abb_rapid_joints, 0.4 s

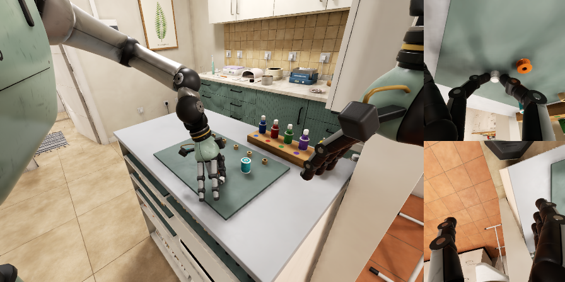R joints 122 40 -119 123 -71 16 80, 446 -190 245, 0 0 -100, 0 100 0, 126, tips 0 -75 145, 23 74 147, 0 74 147, -23 74 147. L joints 60 56 -92 122 -52 -32 6, 424 161 28, 25 -25 -94, 71 71 0, 14, tips 0 18 145, 23 -103 129, 0 -14 147, -23 -102 129. Torso joints 864. Base. Camera 211 -253 422, 36 79 -49, 90 -44 -5
T_ROB_R: MoveAbsJ [121.6,39.9,-118.9,123.1,-70.7,15.7,79.8], vmax, fine, tool0;
T_ROB_R: g_MoveTo 126.1;
T_ROB_R: Set_thumb [0.0,-75.3,145.1];
T_ROB_R: Set_index [23.0,73.6,146.7];
T_ROB_R: Set_middle [0.0,73.6,146.7];
T_ROB_R: Set_ring [-23.0,73.6,146.7];
T_ROB_L: MoveAbsJ [60.2,56.0,-92.0,122.1,-51.7,-32.3,6.0], vmax, fine, tool0;
T_ROB_L: g_MoveTo 13.7;
T_ROB_L: Set_thumb [0.0,17.8,144.8];
T_ROB_L: Set_index [23.0,-102.9,129.0];
T_ROB_L: Set_middle [0.0,-13.6,147.2];
T_ROB_L: Set_ring [-23.0,-102.4,129.0];
Set_torso [863.8];
Set_base [0.0,0.0,0.0];

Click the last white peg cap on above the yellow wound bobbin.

T_ROB_L: MoveAbsJ [60.5,56.1,-91.7,122.6,-52.4,-32.0,6.6], vmax, fine, tool0;
T_ROB_L: g_MoveTo 0.0;
T_ROB_L: Set_thumb [0.0,10.1,141.8];
T_ROB_L: Set_index [23.0,-96.2,134.6];
T_ROB_L: Set_middle [0.0,-0.4,141.3];
T_ROB_L: Set_ring [-23.0,-96.8,133.6];
Set_base [0.1,-0.1,0.0];
